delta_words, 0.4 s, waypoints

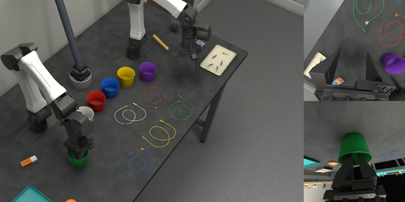R -143 1414 919, 30 90 -31, 71 1 70, 16. L 296 1341 1358, 10 97 -22, -99 11 2, 75. Camera 1457, 8 76 65, 99 -10 0

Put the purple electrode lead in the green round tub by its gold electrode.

R left 11 up 73 away 10 tipnear 2 tipright 2 open 43
